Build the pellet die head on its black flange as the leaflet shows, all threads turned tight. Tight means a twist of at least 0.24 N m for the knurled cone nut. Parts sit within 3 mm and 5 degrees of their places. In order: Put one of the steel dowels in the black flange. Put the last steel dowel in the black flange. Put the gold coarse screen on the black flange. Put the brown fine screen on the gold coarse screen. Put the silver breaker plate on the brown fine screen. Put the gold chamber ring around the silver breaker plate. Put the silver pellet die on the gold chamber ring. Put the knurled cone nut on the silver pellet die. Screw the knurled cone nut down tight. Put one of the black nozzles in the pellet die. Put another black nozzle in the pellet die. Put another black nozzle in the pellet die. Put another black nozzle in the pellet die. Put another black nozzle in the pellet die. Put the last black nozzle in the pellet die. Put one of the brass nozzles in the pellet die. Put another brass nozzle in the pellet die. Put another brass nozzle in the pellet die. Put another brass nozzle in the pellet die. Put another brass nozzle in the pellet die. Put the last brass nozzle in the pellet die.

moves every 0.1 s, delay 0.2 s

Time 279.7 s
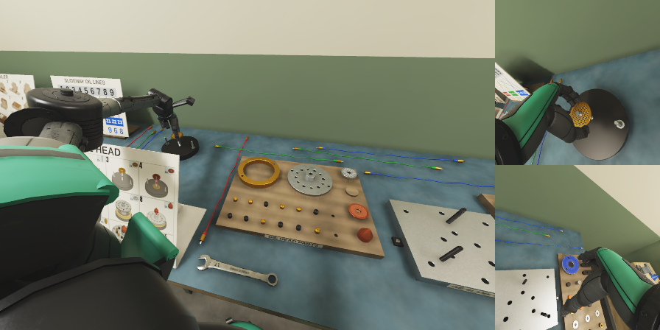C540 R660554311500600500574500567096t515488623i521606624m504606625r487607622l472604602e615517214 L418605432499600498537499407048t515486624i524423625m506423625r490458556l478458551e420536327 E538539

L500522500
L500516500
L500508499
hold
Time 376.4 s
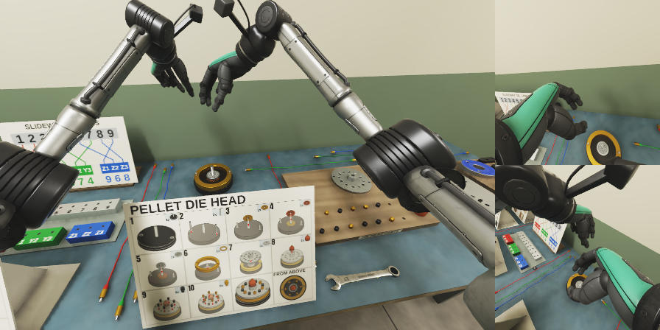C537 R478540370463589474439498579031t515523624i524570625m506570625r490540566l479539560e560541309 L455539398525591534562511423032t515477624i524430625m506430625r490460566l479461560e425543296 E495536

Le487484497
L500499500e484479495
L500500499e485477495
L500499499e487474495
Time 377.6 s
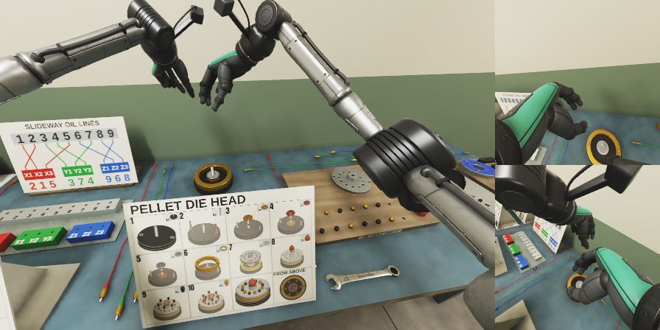C537 R478540370463589474438498579031t515523624i524570625m506570625r490540566l479539560e560541310 L455539398525591534562512423032t515477624i524430625m506430625r490460566l479461560e415520291 E495536

hold
hold
L500499500
hold
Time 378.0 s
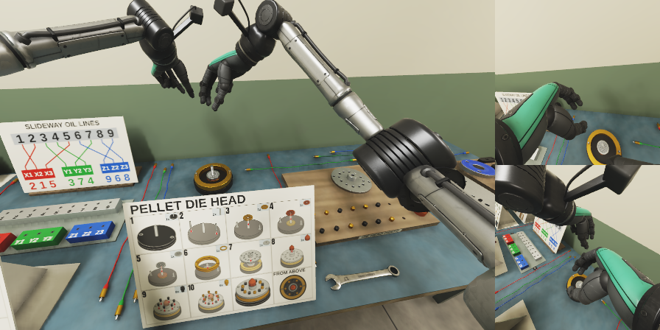C537 R478540370463589474438498579031t515523624i524570625m506570625r490540566l479539560e560540310 L455539397525591534562512423032t515477624i524430625m506430625r490460566l479461560e415512288 E495536

hold
R504499500
R510499501501500499500
R520500502502501497500
R531502504503501496500
R543505506504501495500
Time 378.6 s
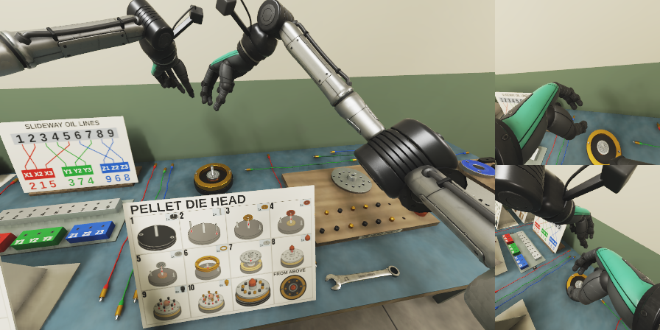C537 R480540370464590474438498579031t515523624i524570625m506570625r490540566l479539560e561541310 L455538397525591534562512423032t515477624i524430625m506430625r490460566l479461560e416512289 E495536

R554509507504501493500
R561511508505501492500
R565512509506501491500
R566514509506501491500
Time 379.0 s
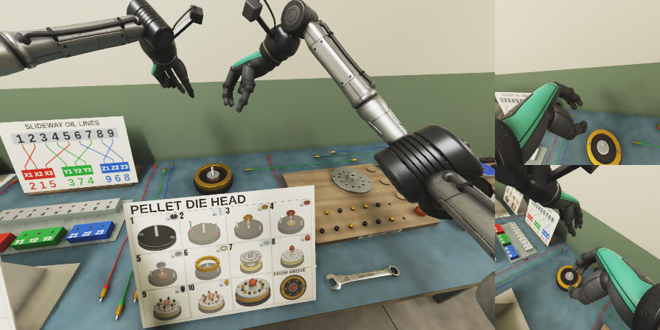C537 R496542373470593480440498580031t515523624i524570625m506570625r490540566l479539560e571543308 L455538397525591534562512422032t515477624i524430625m506430625r490460566l479461560e416512289 E495536

R567515509505501491500
R566516509505501491500e535502484
R566517509506502491500e533502484
R564518508506502491500
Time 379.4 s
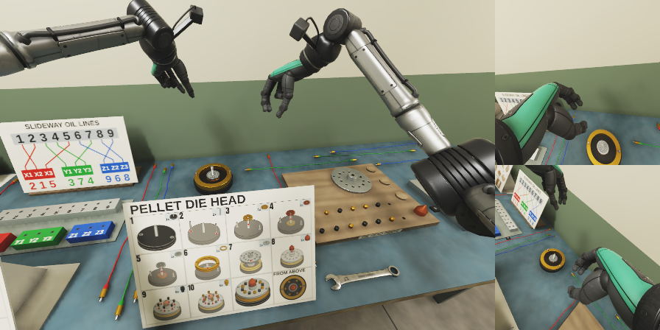C537 R523548377481598488441499581031t515523624i524570625m506570625r490540566l479539560e585546304 L455538397525591534562512422032t515477624i524430625m506430625r490460566l479461560e415512289 E495536

R562519508505501492500
R554519507504501493500
R544519506503501494500
R529516504503501495500
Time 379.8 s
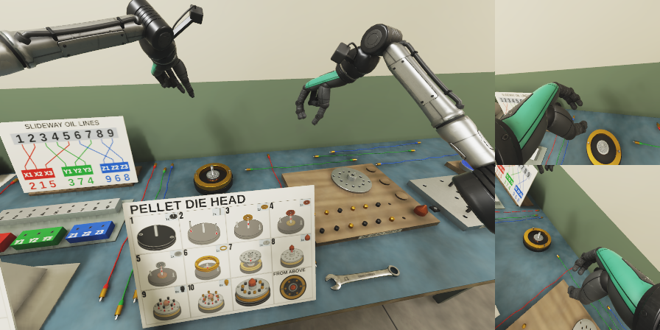C537 R550555381493600496442499582031t515523624i524570625m506570625r490540566l479539560e597547297 L455538397525591534562512422032t515477624i524430625m506430625r490460566l479461560e415512289 E495536

R517513503
R508509501501500498500
hold
hold
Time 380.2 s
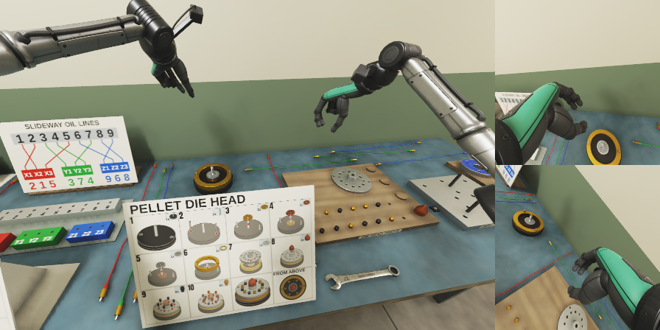C537 R564562383499600500443500582031t515523624i524570625m506570625r490540566l479539560e602549292 L455538397525591534562512422032t515477624i524430625m506430625r490460566l479461560e415512288 E495536

hold
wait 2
R499500501
R499501501
R499501501
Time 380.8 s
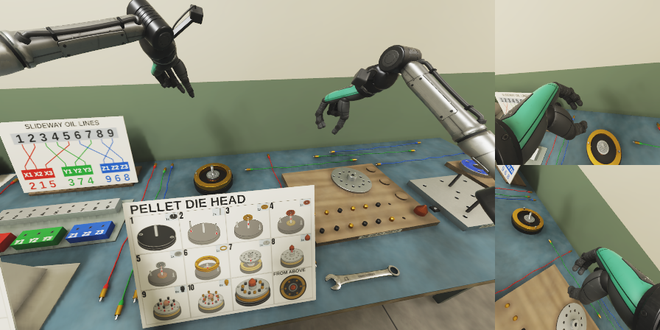C537 R565563383500600500443500582031t515523624i524570625m506570625r490540566l479539560e603550292 L455538397525591534562512423032t515477624i524430625m506430625r490460566l479461560e415512289 E495536

hold
hold
hold
B500497498
B501489493
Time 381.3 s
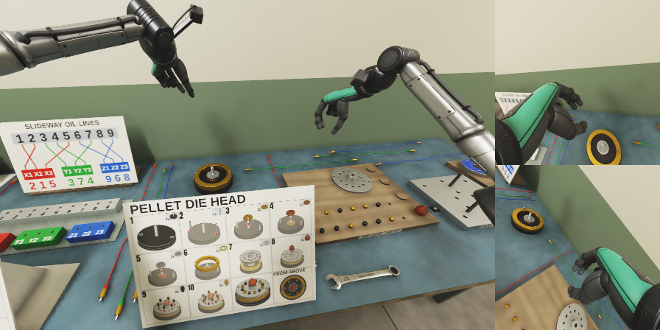C537 R564564383500600500443500582031t515523624i524570625m506570625r490540566l479539560e602550292 L455538397525591534562512423032t515477624i524430625m506430625r490460566l479461560e415512289 E495536

B503476484
B505462475
B505451468
B505445464
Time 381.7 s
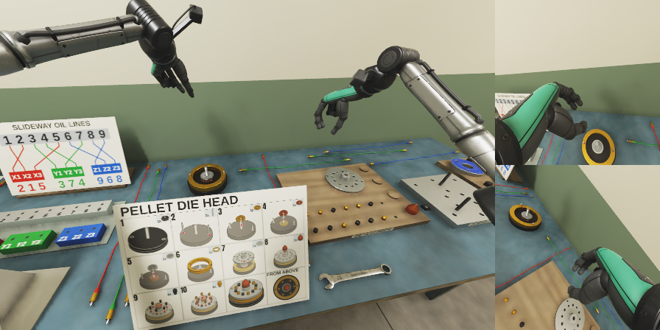C537 R565563383501600500443500582031t515523624i524570625m506570625r490540566l479539560e605550293 L455538398526590534562511423032t515477624i524430625m506430625r490460566l479461560e418512289 E495536

B505444463
B506447465
B505454470
B504464476
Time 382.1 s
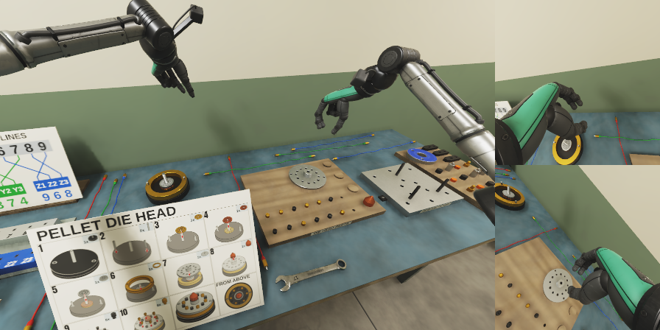C537 R564564383500600500443500582031t515523624i524570625m506570625r490540566l479539560e598550292 L455538397525591534562512422032t515477624i524430625m506430625r490460566l479461560e411512286 E495536

B502477484
B501489492
B503490492
B507479485
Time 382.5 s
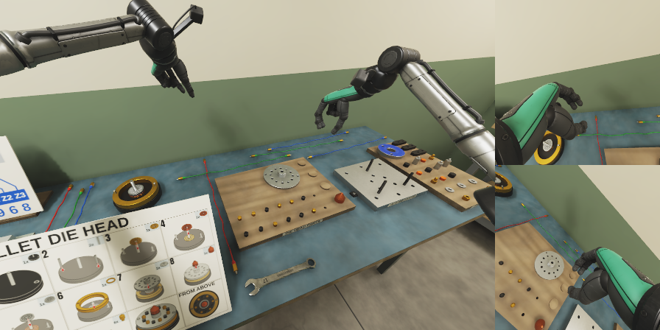C537 R564564383499600500443500582031t515523624i524570625m506570625r490540566l479539560e600550292 L455538397525591534562512423032t515477624i524430625m506430625r490460566l479461560e413512288 E495536

B512463474
B515450466
B517442461
B517440460
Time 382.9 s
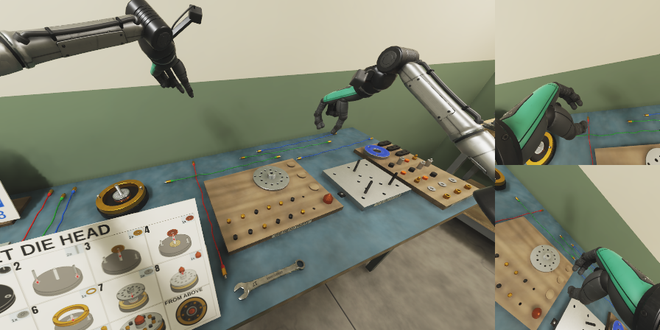C537 R565562384502600501443500582031t515523624i524570625m506570625r490540566l479539560e603550294 L455538398526590534562511423032t515477624i524430625m506430625r490460566l479461560e416512287 E495536

B516445462
B514455468
B510468477
B505483487
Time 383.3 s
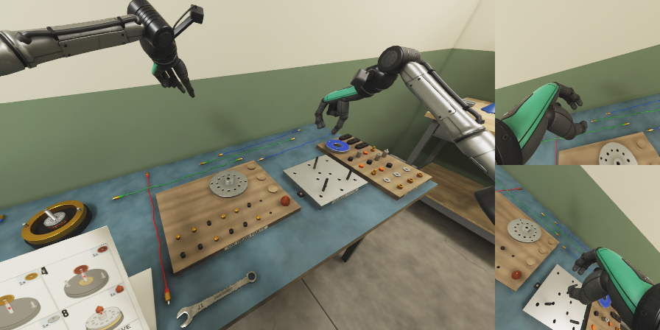C537 R564565383499600500443500582031t515523624i524570625m506570625r490540566l479539560e597550291 L455538397525591533562512422032t515477624i524430625m506430625r490460566l479461560e410512285 E495536

hold
hold
hold
hold
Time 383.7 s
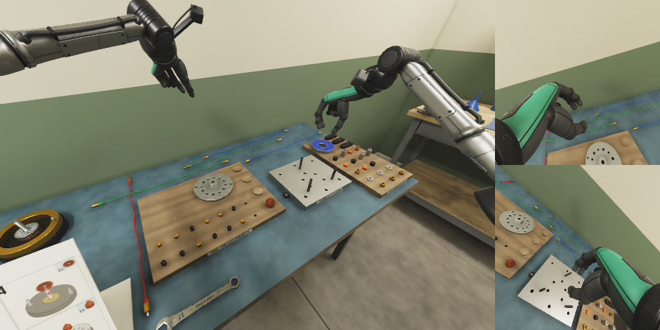C537 R564564383500600500443500582031t515523624i524570625m506570625r490540566l479539560e602550292 L455538397525591534562512423032t515477624i524430625m506430625r490460566l479461560e415512288 E495536

hold
hold
hold
hold
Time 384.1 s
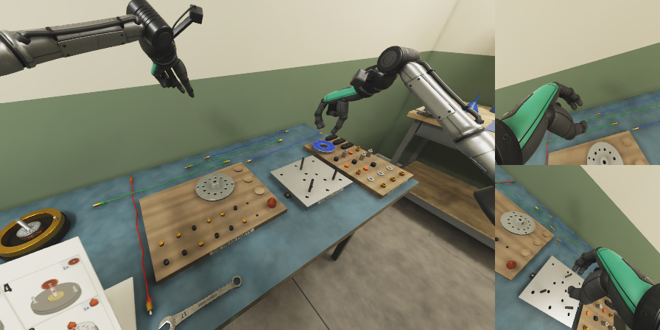C537 R564564383500600500443500582031t515523624i524570625m506570625r490540566l479539560e602550292 L455538397525591534562512423032t515477624i524430625m506430625r490460566l479461560e415512288 E495536

hold
hold
E503500
E520501
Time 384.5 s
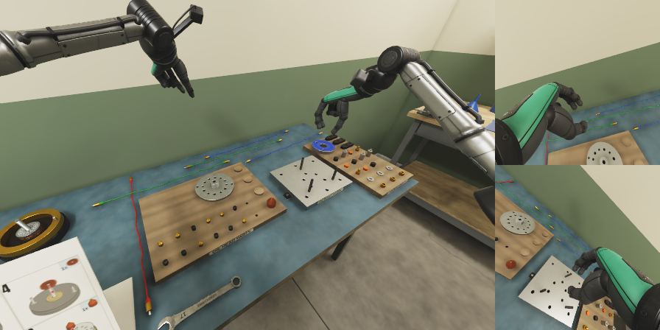C537 R564564383500600500443500582031t515523624i524570625m506570625r490540566l479539560e603550292 L455538397525591534562512423032t515477624i524430625m506430625r490460566l479461560e416512289 E495536

E550504
E586507
E616510
E632512
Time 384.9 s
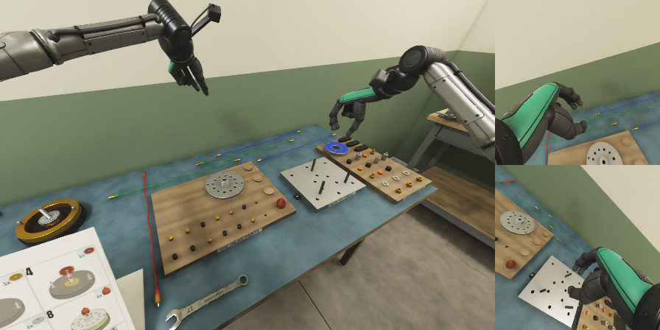C537 R574564379500600500448500586031t515523624i524570625m506570625r490540566l479539560e606550286 L466538400527591532557512419032t515477624i524430625m506430625r490460566l479461560e419512294 E499537

E631512
E613511
E581507
hold
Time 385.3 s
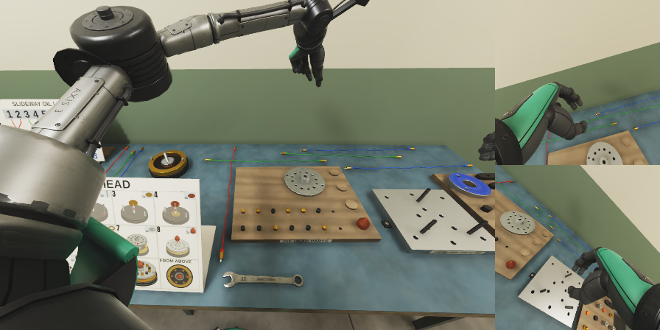C540 R642563319500600500502500600031t515523624i524570625m506570625r490540566l479539560e620549223 L562537394540591513505512401032t515477624i524430625m506430625r490460566l479461560e466511329 E531539

hold
hold
hold
hold
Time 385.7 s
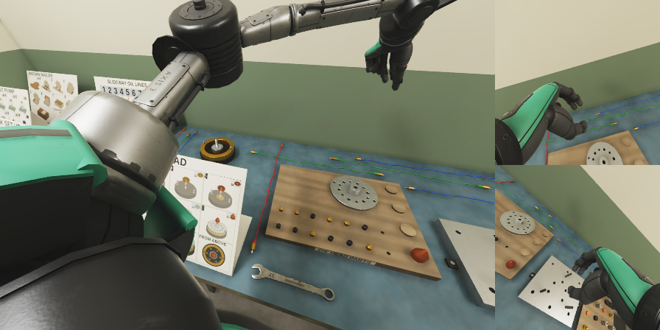C541 R657563288500600500523500597031t515523624i524570625m506570625r490540566l479539560e616549198 L594537378542591504484512402032t515477624i524430625m506430625r490460566l479461560e487511334 E543540

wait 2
L500506498500500501500t500506500i500493500m500494500
L500513497500500502500t500509500i500491500m500491500
L500524494499500504500
L501532492499500506500
